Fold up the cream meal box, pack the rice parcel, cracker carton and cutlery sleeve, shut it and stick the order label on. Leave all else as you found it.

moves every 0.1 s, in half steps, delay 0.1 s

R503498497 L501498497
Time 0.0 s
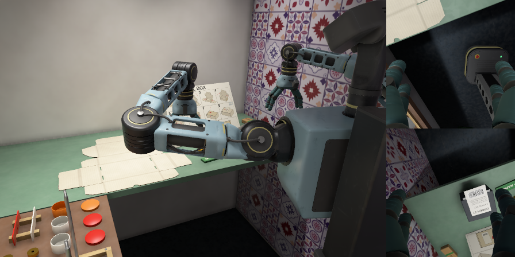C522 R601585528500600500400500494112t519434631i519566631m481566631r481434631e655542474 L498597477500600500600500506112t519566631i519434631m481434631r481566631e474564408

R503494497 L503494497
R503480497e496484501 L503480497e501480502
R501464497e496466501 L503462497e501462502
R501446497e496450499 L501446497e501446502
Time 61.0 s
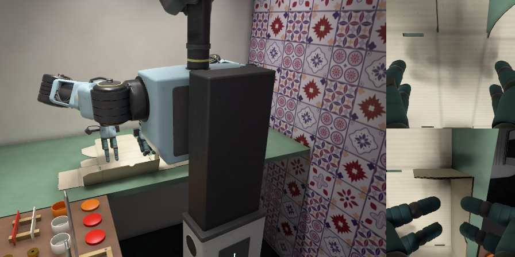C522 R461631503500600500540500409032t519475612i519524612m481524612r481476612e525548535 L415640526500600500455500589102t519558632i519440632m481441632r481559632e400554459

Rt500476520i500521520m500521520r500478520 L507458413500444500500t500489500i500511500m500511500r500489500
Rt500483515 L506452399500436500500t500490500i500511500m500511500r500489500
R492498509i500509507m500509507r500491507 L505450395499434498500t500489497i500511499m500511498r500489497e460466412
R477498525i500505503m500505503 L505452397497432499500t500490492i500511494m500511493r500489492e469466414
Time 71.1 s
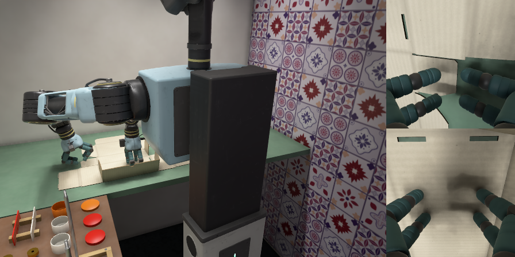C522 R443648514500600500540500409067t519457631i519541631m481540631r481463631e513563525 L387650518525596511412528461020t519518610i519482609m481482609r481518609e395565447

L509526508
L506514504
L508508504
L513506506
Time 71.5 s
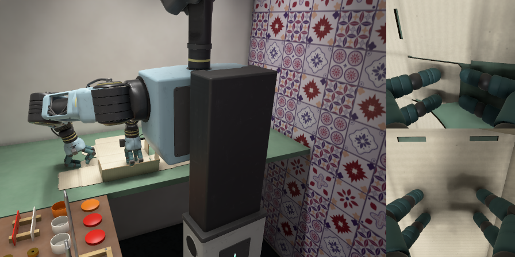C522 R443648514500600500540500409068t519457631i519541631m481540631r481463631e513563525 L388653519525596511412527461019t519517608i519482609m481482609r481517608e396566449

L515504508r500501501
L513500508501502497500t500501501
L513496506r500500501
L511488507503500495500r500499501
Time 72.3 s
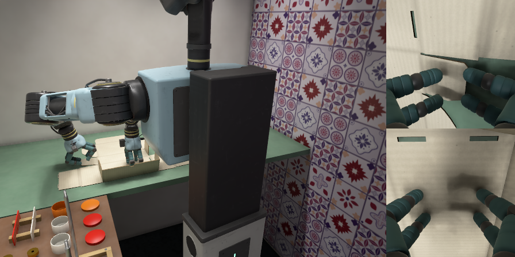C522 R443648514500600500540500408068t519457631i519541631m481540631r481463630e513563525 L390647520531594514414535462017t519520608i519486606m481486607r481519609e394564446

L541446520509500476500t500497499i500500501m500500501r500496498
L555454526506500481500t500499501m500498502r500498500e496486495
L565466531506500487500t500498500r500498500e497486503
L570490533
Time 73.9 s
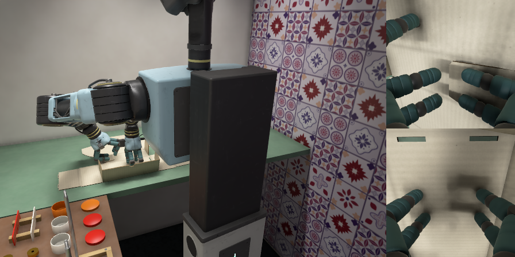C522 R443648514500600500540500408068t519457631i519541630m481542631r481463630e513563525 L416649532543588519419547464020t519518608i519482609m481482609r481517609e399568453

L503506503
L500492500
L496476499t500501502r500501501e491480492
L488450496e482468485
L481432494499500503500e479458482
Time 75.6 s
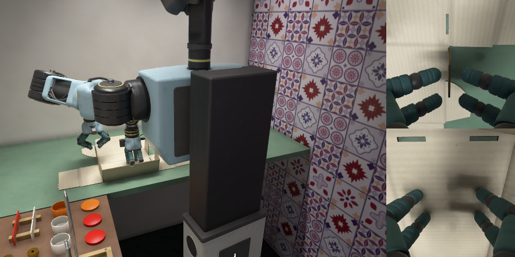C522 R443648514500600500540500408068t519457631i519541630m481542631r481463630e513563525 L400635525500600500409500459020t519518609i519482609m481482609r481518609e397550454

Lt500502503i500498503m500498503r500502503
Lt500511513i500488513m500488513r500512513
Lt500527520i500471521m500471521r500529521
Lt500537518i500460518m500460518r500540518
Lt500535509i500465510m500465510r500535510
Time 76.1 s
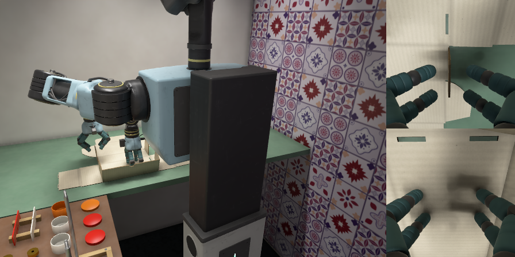C522 R443648514500600500540500408068t519457631i519541630m481542631r481463630e513563525 L400635525500600500409500459057t519538627i519464626m481464626r481536626e397550455

Lt500521501i500478502m500477502r500523501
Li500489499r500511499
Lr500504499
Li500498500
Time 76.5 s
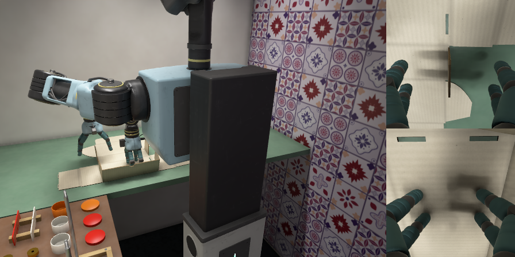C522 R443648514500600500540500408068t519457631i519541630m481542631r481463630e513563525 L400635525500600500409500459112t518565631i519435631m481435631r481565631e397550455

Lt500489500i500505500m500503499r500496500
Lt500478504i500516505m500514504r500485504
Lt500469503i500521505m500521505r500479505
Lt500471500i500521504m500521504r500479504
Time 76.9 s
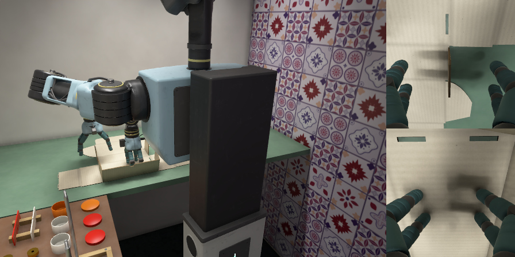C522 R443648514500600500540500408068t519457631i519541630m481542631r481463630e513563525 L400635525500600500409500459091t519550634i519443633m481441633r481558633e397550455

Lt500480497i500515501m500521502r500479502
Lt500490497i500511500m500521501r500479501
Li500508499m500521499r500479499
Li500508498m500520497r500480497
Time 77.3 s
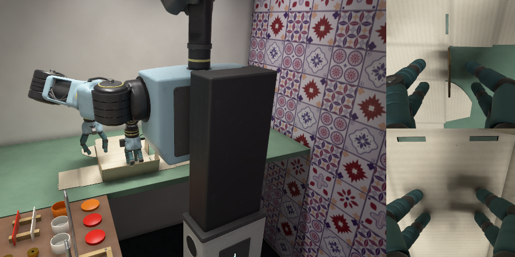C522 R443648514500600500540500408068t519457631i519541630m481542631r481463630e513563525 L400635525500600500409500459047t519525632i519461636m481467636r481532636e397550455

Li500507498m500520496r500480496
Li500507498m500520495r500480495
Li500507498m500518494r500483494
Li500507497m500513494r500488494
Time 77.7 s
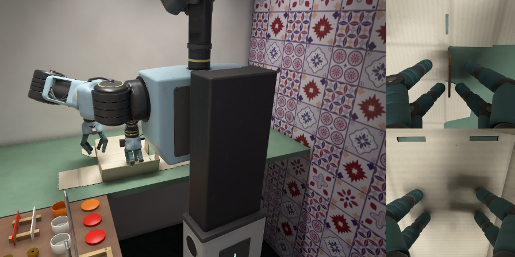C522 R443648514500600500540500408068t519457631i519541630m481542631r481463630e513563525 L400635525500600500409500459038t519524631i519470634m481490632r481509632e397550455

Lm500512494r500489494
Lm500516492r500485492
L501500497m500518491r500483492
L502496493
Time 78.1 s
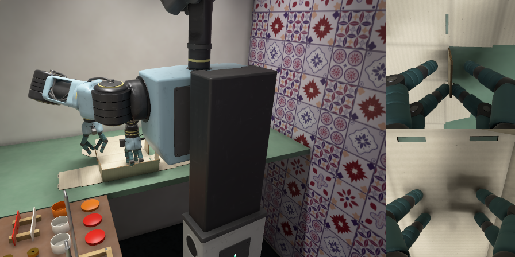C522 R443648514500600500540500408068t519457631i519541630m481542631r481463630e513563525 L400635525501600500409501459032t519524631i519476631m481493631r481507631e397550454

L506492485500502500500m500517491r500484491
L511488477
L516486467
L519486458498500501500
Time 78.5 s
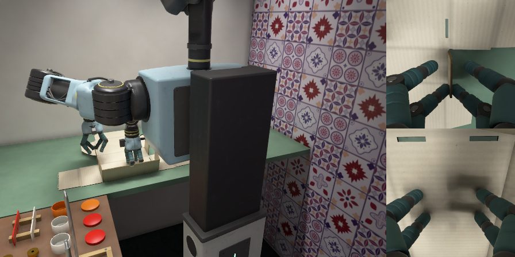C522 R443648514500600500540500408068t519457631i519541630m481542631r481463630e513563525 L401633522500600501408501460032t519524631i519476631m481493631r481507631e395548451

L521490451
L525496443
L526506440e484486459
L525514443
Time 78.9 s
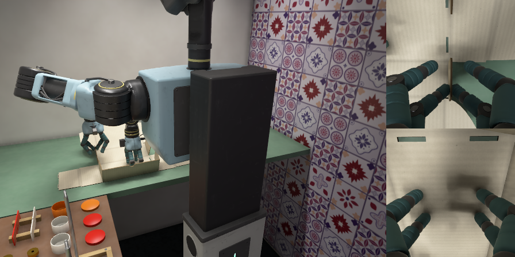C522 R443648514500600500540500408068t519457631i519541630m481542631r481463630e513563525 L405631513499600501408500460032t519524631i519476631m481494630r481507630e392545443

L523522448
L520530453
L518534460
L514536468
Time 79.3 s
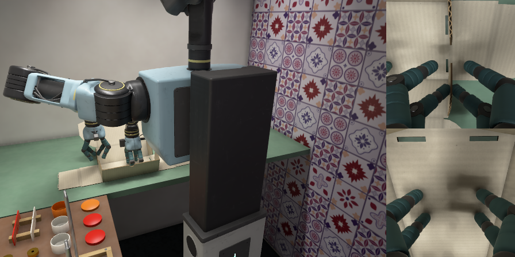C522 R443648514500600500540500408068t519457631i519541630m481542631r481463630e513563525 L409634504499600501408500460032t519524631i519476631m481494630r481507630e390546438

L511536475
L508534480
L504528488
hold
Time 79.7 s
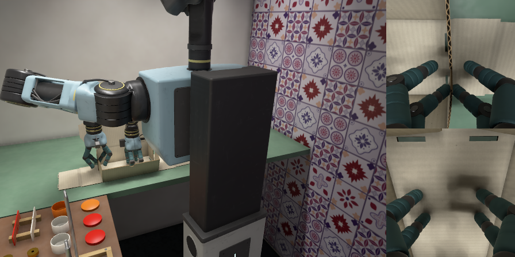C522 R443648514500600500540500408068t519457631i519540631m481542631r481463630e513563525 L411639499500600501408500460032t519524631i519476631m481494630r481507630e389547436

hold
hold
Lt500482499i500510501
Lt500478497i500518494
Lt500480496i500518494
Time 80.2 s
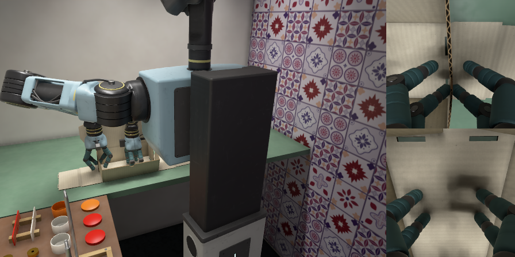C522 R443648514500600500540500408068t519457631i519540631m481542631r481463630e513563525 L411640499500600501408500460018t519515631i519480631m481494630r481507630e389547436

Li500518493
Lt500492497i500516493
Lt500489495i500517491
Lt500484492
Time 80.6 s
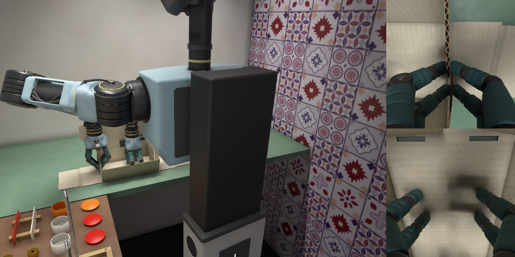C522 R443648514500600500540500408068t519457631i519540631m481542631r481463630e513563525 L411640499500600501408500460000t519505630i519491628m481494630r481507630e389547436

hold
hold
Lt500495497
Lt500493495
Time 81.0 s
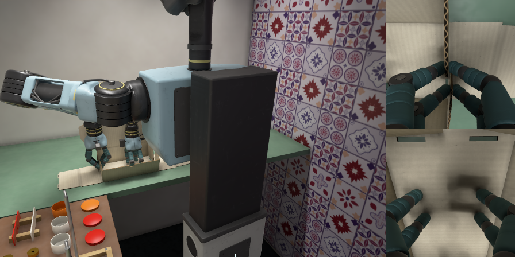C522 R443648514500600500540500408068t519457631i519540631m481542631r481463630e513563525 L411640499500600501408500460000t519503629i519490628m481494630r481507630e389547436

L500514500t500490493
L500520500t500486491
L502528499t500482489
L503538501t500479487
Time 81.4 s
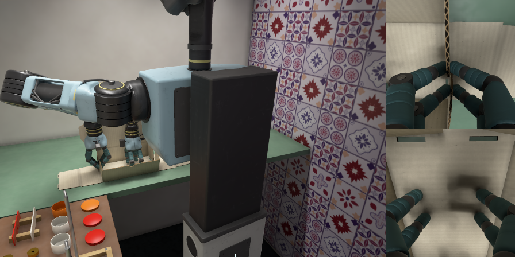C522 R443648514500600500540500408068t519456631i519540631m481542631r481462630e513563525 L411640499499600501408500460000t519504628i519491628m481495630r481508630e389548437

L504546505
L506550504
L509548501
L509546497
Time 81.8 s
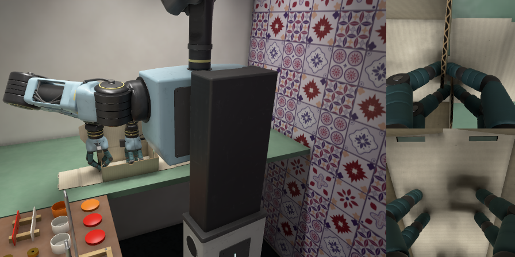C522 R443648514500600500540500409068t519456631i519540630m481542631r481462631e513563525 L412644501500600501409500460000t518499626i519486628m481495629r481508630e390550440

L511544496497500499500
L511540494
R504516501e497500497 L508536493
R503496501 Lt502505504
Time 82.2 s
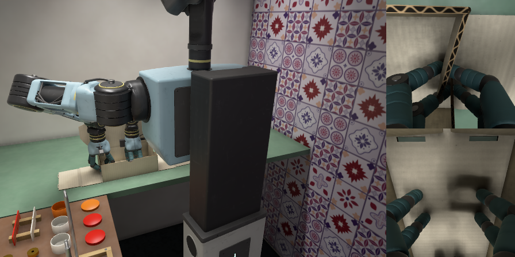C522 R444648514500600500540500409068t519456631i519540630m481542631r481462631e513563525 L413647502500600501409501459000t517497625i519484629m481496629r481510630e391552441

R503488503 Lt504509506
Rt500499500i500506500m500502500r500493500 Lt505510507
R502492499i500503500 Lt505504503
Lt504500502
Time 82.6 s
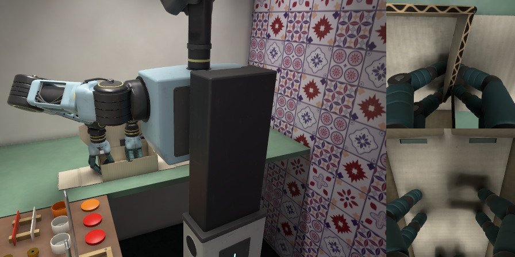C522 R444646514500600500540500409073t519455631i519544631m481544631r481456631e513561526 L413648502500600501409500459000t519504629i519490627m481497628r481510630e391552441

Rr500499500 Lt503497500
hold
R500500500
hold
R499500503
R497500503
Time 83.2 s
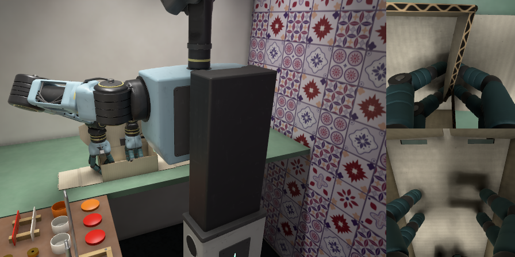C522 R444646514500600500540500409074t519455631i519545631m481545631r481454631e513561526 L413648502500600500409500459000t519503629i519490628m481497629r481510630e391551441

hold
hold
hold
R500496500t500508492i500489487m500487486r500511487
R500488500t500516482i500486484m500484482r500514484
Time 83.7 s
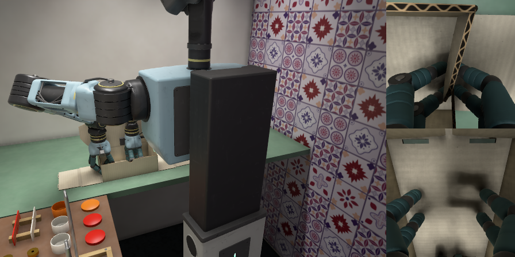C522 R444646515500600500540500409074t519455631i519545631m481544630r481455631e513561526 L413648502500600500409500459000t519503629i519490628m481497629r481510630e391551441

R500472500t500515483i500485483m500486483r500515483
R504456501500504500500t500510488i500490488m500491489r500511488
R525436500498518501500t500506493i500492491m500494493r500508491
R551424500496536501500t500505498i500494498m500493497r500507498e551444544
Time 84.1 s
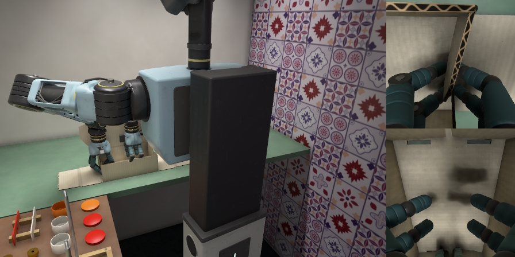C522 R444640514500600500539500408039t519473612i519528613m481527612r481472613e515556528 L413648502500600500409500459000t519503629i519490628m481497629r481510630e391551441

R572428501494552502500t500501498i500499498m500499498r500501498
R584446505494560500500t500504498i500493497m500494497r500507497
R584478512493564498500t500500499i500500498m500501499r500500498
R580504519493564498500e572486533
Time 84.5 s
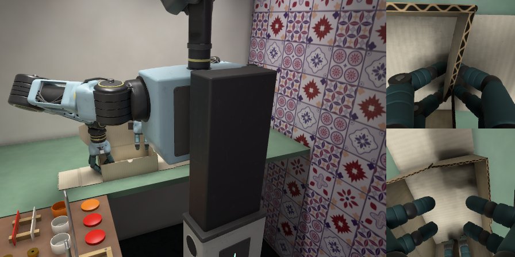C522 R459628515497600498503498400028t519478609i519522609m481522609r481479609e529548537 L413648502500600500409500459000t519503629i519490628m481497629r481510630e391551441

R575520529494566500500e570494527
R573522541494566500500
R569518548494564500500
R567514553492564501500
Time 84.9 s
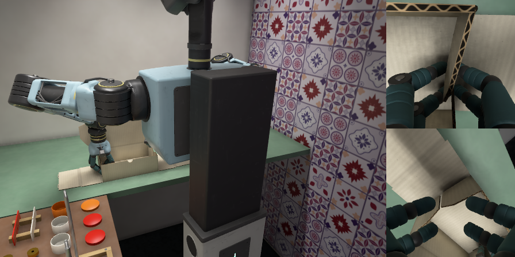C522 R471631521495600496467494406032t519476609i519524609m481524609r481476609e543547542 L413648502500600500409500459000t519503629i519490628m481497629r481510630e391552441

R567518555494564500500
R567524553494564500500e577506508
R571532548494564500500e571506503
R572536543494564502500
